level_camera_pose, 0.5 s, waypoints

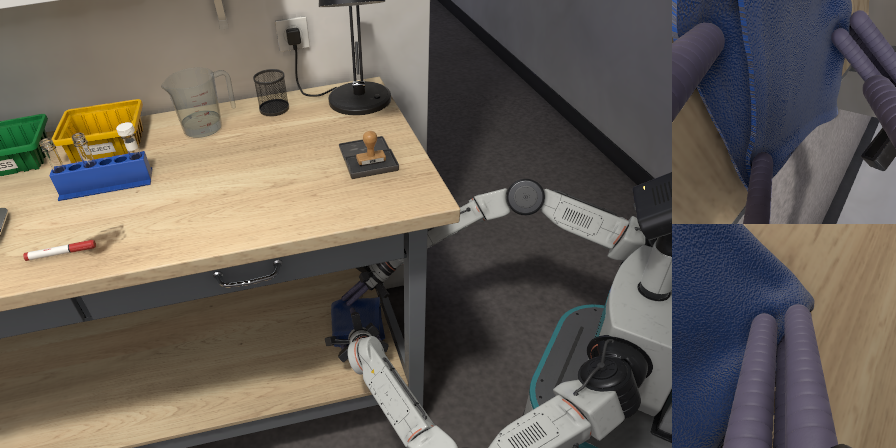R -77 1319 1212, -76 61 -23, -62 -78 -2, 9. L -50 1316 1087, -12 56 82, -15 -83 54, 101. Camera 1605, -5 64 77, 100 9 0
R481830553424561477438422498009 L487829522488556582485417554101

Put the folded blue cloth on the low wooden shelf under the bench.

R477829552424561477438422499006 L487830522488556582485417554101
